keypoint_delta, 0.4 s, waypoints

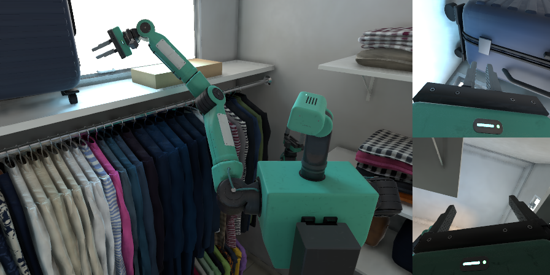R 487 593 1425, 7 -100 -6, -34 -8 94, 110. L -422 147 1124, -90 36 -25, -34 -93 -12, 19. Camera 1096, 0 41 91, 100 1 0

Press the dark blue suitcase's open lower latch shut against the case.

R502500500500501500500501500 L512500505489467496513533505
